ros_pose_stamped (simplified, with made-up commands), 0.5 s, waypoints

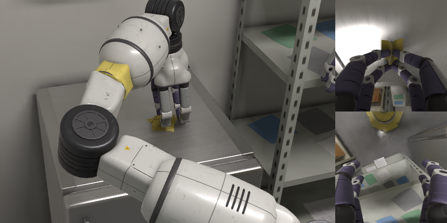R 571 0 1031, 0 0 -100, 17 99 0, 202, tips 29 -117 235, 29 116 235, -29 116 235, -29 -116 235. L 672 544 873, 0 -10 -100, 100 9 -1, 3, tips 30 16 229, 29 -13 227, -29 -8 236, -29 10 236. Camera -634 766 1768, 82 -13 -55, -14 -99 3
right_pose: {position: {x: 0.5710, y: 0.0000, z: 1.0315}, orientation: {x: -0.084, y: -0.996, z: 0.000, w: 0.000}}
right_gripper: {position: 0.2017}
right_thumb: {thumb_x: 0.0295, thumb_y: -0.1166, thumb_z: 0.2346}
right_index: {index_x: 0.0295, index_y: 0.1164, index_z: 0.2347}
right_middle: {middle_x: -0.0295, middle_y: 0.1164, middle_z: 0.2347}
right_ring: {ring_x: -0.0295, ring_y: -0.1164, ring_z: 0.2347}
left_pose: {position: {x: 0.6718, y: 0.5436, z: 0.8730}, orientation: {x: 0.674, y: 0.737, z: -0.035, w: 0.034}}
left_gripper: {position: 0.0028}
left_thumb: {thumb_x: 0.0297, thumb_y: 0.0157, thumb_z: 0.2289}
left_index: {index_x: 0.0295, index_y: -0.0127, index_z: 0.2274}
left_middle: {middle_x: -0.0295, middle_y: -0.0084, middle_z: 0.2359}
left_ring: {ring_x: -0.0295, ring_y: 0.0105, ring_z: 0.2358}

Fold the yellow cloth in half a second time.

right_pose: {position: {x: 0.5712, y: -0.0001, z: 1.0312}, orientation: {x: -0.084, y: -0.996, z: 0.000, w: 0.000}}
left_pose: {position: {x: 0.6750, y: 0.5440, z: 0.9090}, orientation: {x: 0.675, y: 0.736, z: -0.009, w: 0.053}}
left_gripper: {position: 0.0000}
left_thumb: {thumb_x: 0.0297, thumb_y: 0.0107, thumb_z: 0.2278}
left_index: {index_x: 0.0295, index_y: -0.0067, index_z: 0.2253}
left_middle: {middle_x: -0.0295, middle_y: 0.0223, middle_z: 0.2201}
left_ring: {ring_x: -0.0295, ring_y: -0.0228, ring_z: 0.2195}
